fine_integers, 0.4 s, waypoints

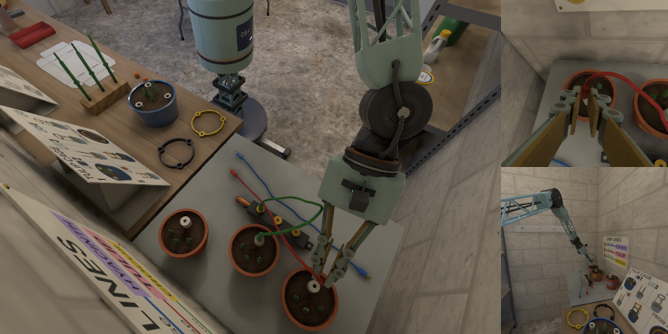R 874 -731 191, 18 -60 -78, -98 -3 -20, 13. Camera 793 -880 734, -31 42 -86, 82 58 -1
87409,-73117,19109,18747,-19504,8485,1312

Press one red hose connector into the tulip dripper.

87321,-73667,17709,19159,-16177,8593,0
